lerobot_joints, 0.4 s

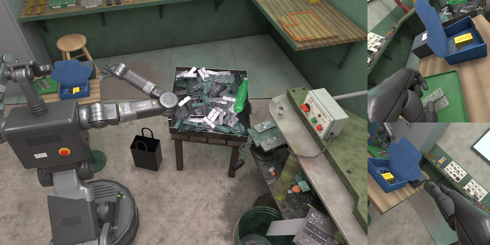R joints 33 83 -12 135 70 -59 32, 431 -277 967, 24 9 -97, 91 33 26, 29, tips 56 104 74, 27 143 97, 5 153 102, -17 142 102, -40 122 85. L joints 73 26 -35 61 74 -86 -43, 638 192 885, -1 -3 -100, -45 89 -2, 15, tips 17 -25 106, 17 -67 107, 7 -44 74, -10 -40 66, -21 -39 59. Torso joints 210. Base. Camera -900 -457 2017, 66 -11 -74, -19 -98 -2
{"right_j1.pos": 33.2, "right_j2.pos": 82.7, "right_j3.pos": -12.1, "right_j4.pos": 135.3, "right_j5.pos": 69.6, "right_j6.pos": -58.8, "right_j7.pos": 32.4, "right_grip.pos": 31, "right_thumb_x.pos": 55.5, "right_thumb_y.pos": 104.0, "right_thumb_z.pos": 74.4, "right_index_x.pos": 26.7, "right_index_y.pos": 143.5, "right_index_z.pos": 96.9, "right_middle_x.pos": 4.5, "right_middle_y.pos": 153.4, "right_middle_z.pos": 101.7, "right_ring_x.pos": -17.1, "right_ring_y.pos": 141.7, "right_ring_z.pos": 101.6, "right_little_x.pos": -40.4, "right_little_y.pos": 122.4, "right_little_z.pos": 85.1, "left_j1.pos": 72.8, "left_j2.pos": 25.8, "left_j3.pos": -34.6, "left_j4.pos": 60.8, "left_j5.pos": 74.2, "left_j6.pos": -86.2, "left_j7.pos": -43.1, "left_grip.pos": 16, "left_thumb_x.pos": 16.6, "left_thumb_y.pos": -25.1, "left_thumb_z.pos": 106.4, "left_index_x.pos": 17.4, "left_index_y.pos": -66.8, "left_index_z.pos": 107.5, "left_middle_x.pos": 6.5, "left_middle_y.pos": -43.7, "left_middle_z.pos": 74.0, "left_ring_x.pos": -9.8, "left_ring_y.pos": -39.8, "left_ring_z.pos": 65.5, "left_little_x.pos": -21.1, "left_little_y.pos": -39.2, "left_little_z.pos": 59.2, "t1.pos": 210.1, "forward.pos": 0.0, "left.pos": 0.0, "turn_left.pos": 0.0}

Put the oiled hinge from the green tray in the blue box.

{"right_j1.pos": 33.0, "right_j2.pos": 83.0, "right_j3.pos": -12.0, "right_j4.pos": 135.4, "right_j5.pos": 69.7, "right_j6.pos": -58.6, "right_j7.pos": 32.5, "right_grip.pos": 31, "right_thumb_x.pos": 54.9, "right_thumb_y.pos": 104.0, "right_thumb_z.pos": 74.2, "right_index_x.pos": 26.8, "right_index_y.pos": 143.5, "right_index_z.pos": 97.0, "right_middle_x.pos": 4.7, "right_middle_y.pos": 153.8, "right_middle_z.pos": 101.4, "right_ring_x.pos": -17.5, "right_ring_y.pos": 144.5, "right_ring_z.pos": 97.9, "right_little_x.pos": -40.4, "right_little_y.pos": 121.7, "right_little_z.pos": 85.8, "left_j1.pos": 77.2, "left_j2.pos": 21.4, "left_j3.pos": -35.6, "left_j4.pos": 46.6, "left_j5.pos": 72.1, "left_j6.pos": -82.7, "left_j7.pos": -50.3, "left_grip.pos": 12, "left_thumb_x.pos": 16.9, "left_thumb_y.pos": -26.9, "left_thumb_z.pos": 105.5, "left_index_x.pos": 17.6, "left_index_y.pos": -63.4, "left_index_z.pos": 106.7, "left_middle_x.pos": 5.5, "left_middle_y.pos": -43.6, "left_middle_z.pos": 74.6, "left_ring_x.pos": -9.9, "left_ring_y.pos": -39.9, "left_ring_z.pos": 66.7, "left_little_x.pos": -21.3, "left_little_y.pos": -39.1, "left_little_z.pos": 59.0, "t1.pos": 210.1, "forward.pos": 0.0, "left.pos": 0.1, "turn_left.pos": 0.0}
